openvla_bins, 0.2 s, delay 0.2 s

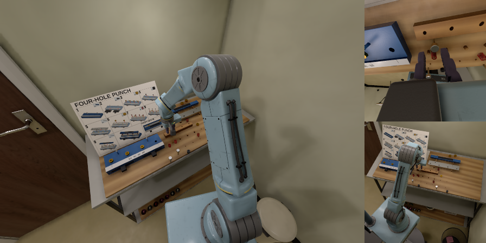R -79 54 738, -1 71 70, 83 -39 41, 29. Head -12 45. Camera 641, 0 -71 -71

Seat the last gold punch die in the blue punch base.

159 116 142 129 125 126 101 128 128
